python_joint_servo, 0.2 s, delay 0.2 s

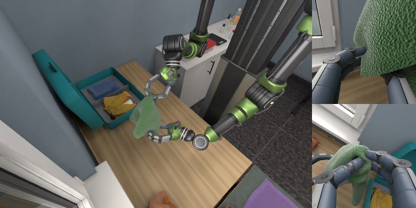R joints -18 -8 132 23 -85 57, 526 -61 441, 86 6 -50, 35 -79 51, 2, tips 0 -8 140, 12 10 144, -12 12 146. L joints -8 0 65 105 -64 -35, 571 7 268, 88 -47 9, -47 -88 -5, 0, tips 0 6 146, 12 -5 146, -12 -8 147. Torso joints 844. Base. Camera 802 310 942, -41 -49 -77, -79 61 3
right.servo_j([-0.320, -0.141, 2.305, 0.394, -1.480, 0.998])
right.gripper.move(0.002)
right.move_thumb(0.000, -0.008, 0.140)
right.move_index(0.012, 0.010, 0.144)
right.move_middle(-0.012, 0.012, 0.146)
left.servo_j([-0.140, -0.005, 1.141, 1.840, -1.123, -0.607])
left.gripper.move(0.000)
left.move_thumb(0.000, 0.006, 0.146)
left.move_index(0.012, -0.005, 0.146)
left.move_middle(-0.012, -0.008, 0.147)
torso.move(0.844)
base.move(0.000, 0.000, 0.000)

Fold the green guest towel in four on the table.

right.servo_j([-0.282, -0.152, 2.299, 0.419, -1.476, 0.960])
right.gripper.move(0.000)
right.move_thumb(0.000, 0.013, 0.128)
right.move_index(0.012, -0.009, 0.135)
right.move_middle(-0.012, -0.010, 0.134)
left.servo_j([-0.090, -0.096, 1.435, 1.489, -1.061, -0.431])
left.move_thumb(0.000, -0.028, 0.122)
left.move_index(0.012, 0.020, 0.131)
left.move_middle(-0.012, 0.021, 0.131)
